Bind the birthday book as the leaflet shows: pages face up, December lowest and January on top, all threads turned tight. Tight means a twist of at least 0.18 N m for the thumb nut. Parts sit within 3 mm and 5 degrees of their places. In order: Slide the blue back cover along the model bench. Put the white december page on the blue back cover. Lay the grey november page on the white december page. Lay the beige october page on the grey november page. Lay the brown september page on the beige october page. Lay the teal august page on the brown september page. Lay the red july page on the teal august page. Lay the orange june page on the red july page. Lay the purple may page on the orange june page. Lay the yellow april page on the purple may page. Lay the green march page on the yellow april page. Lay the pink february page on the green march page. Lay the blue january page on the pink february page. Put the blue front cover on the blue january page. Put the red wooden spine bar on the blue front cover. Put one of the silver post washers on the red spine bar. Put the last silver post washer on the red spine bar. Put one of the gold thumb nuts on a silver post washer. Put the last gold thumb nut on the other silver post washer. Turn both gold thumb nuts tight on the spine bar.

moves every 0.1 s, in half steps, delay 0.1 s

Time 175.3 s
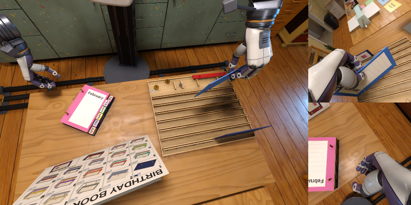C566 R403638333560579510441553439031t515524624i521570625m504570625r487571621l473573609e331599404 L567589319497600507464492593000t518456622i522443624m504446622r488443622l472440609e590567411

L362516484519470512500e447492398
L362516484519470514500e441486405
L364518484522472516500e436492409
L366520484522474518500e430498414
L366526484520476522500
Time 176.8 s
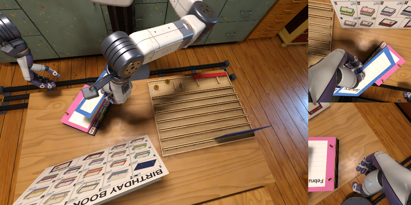C566 R403638334560579510441553439031t515524624i521570625m504570625r487571621l473573609e331599404 L463613308429561535451421538000t518456622i522443624m504446622r488443622l472440609e542580360

L437602494514486545500
L466594497512488543500
L486580497510490539500
L498558498507492530500
L502536500504494518500
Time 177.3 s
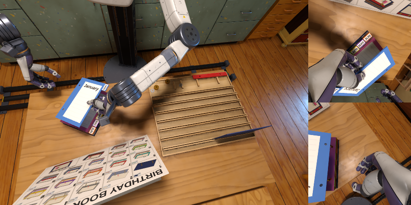C566 R403638333560579510441553439031t515524624i521570625m504570625r487571621l473573609e331599404 L447635306409526532481405523000t518456622i522443624m504446622r488443622l472440609e537602364

L502516500501498510500
hold
hold
hold
L500504500498500500500
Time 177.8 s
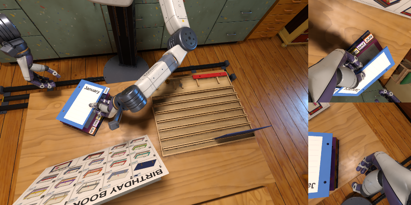C566 R403638333561579510441553439031t515524624i521570625m504570625r487571621l473573609e331599404 L447639306406517530489403521000t518456622i522443624m504446622r488443622l472440609e537607366

L500510500498500502500
L500518500496500504500
L500520500494500503500
L498516500494502499500
L498508500495500492500
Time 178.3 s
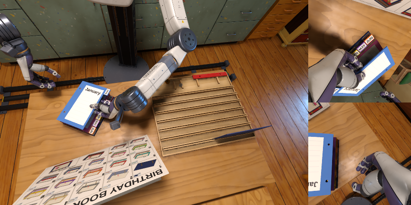C566 R403638333560579510441553439031t515524624i521570625m504570625r487571621l473573609e331599404 L447642306406516530491403524000t518457622i522443624m504446622r488443622l472440609e537609367

hold
L500500500
hold
hold
L500502500497502494500
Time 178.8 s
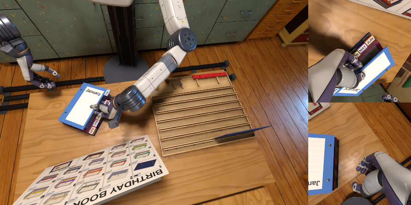C566 R403638333560579510441553439031t515524624i521570625m504570625r487571621l473573609e331599404 L447643306406520529488404526000t518457622i522443624m504446622r488443622l472440609e537608367

L498502500495502490500
L498500500493500487500
L498502500495500488500e503482494
L500502500495500492500
L500502500
